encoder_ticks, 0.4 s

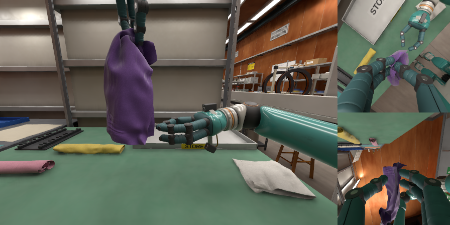R joints 50 30 -29 75 127 -75 -168, 466 9 140, -24 97 -9, -97 -25 0, 22, tips 0 -20 146, 12 19 147, -12 19 147. L joints 114 47 -66 82 -75 100 -82, 487 68 342, 14 -8 -99, -82 -57 -7, 0, tips 0 9 148, 12 -7 148, -12 -7 148. Torso joints 484. Base. Head 0 12. Camera 201 0 234, 98 0 -20, 0 -100 0
2616,2388,1723,2901,3491,1197,132,22,0,-20,146,12,19,147,-12,19,147,3345,2584,1296,2980,1193,3191,1115,0,0,9,148,12,-7,148,-12,-7,148,484,0,0,2048,2047,2179

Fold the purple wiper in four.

2613,2395,1730,2899,3494,1185,129,22,0,-20,146,12,19,147,-12,19,147,3335,2572,1309,2951,1191,3194,990,0,0,-5,141,12,4,143,-12,4,144,484,0,0,2048,2047,2180
